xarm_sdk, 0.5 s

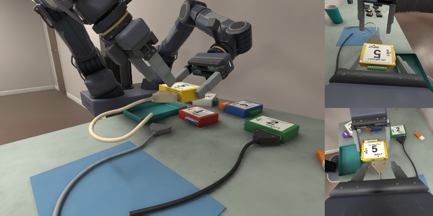R 631 -209 948, 3 64 -77, 100 -5 0, 72. L 616 -121 910, -4 -85 -53, -100 4 0, 102. Camera 963 -428 1007, -79 54 -31, 57 82 -2
right.set_servo_cartesian([630.6, -208.9, 947.8, -180.0, -40.0, 87.1])
right.set_gripper_position(556)
left.set_servo_cartesian([616.4, -120.5, 910.2, 179.6, -58.2, -92.1])
left.set_gripper_position(785)

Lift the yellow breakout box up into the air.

right.set_servo_cartesian([631.2, -204.1, 934.2, -180.1, -39.6, 87.7])
left.set_servo_cartesian([616.8, -120.7, 910.5, 179.6, -58.4, -92.2])
left.set_gripper_position(707)
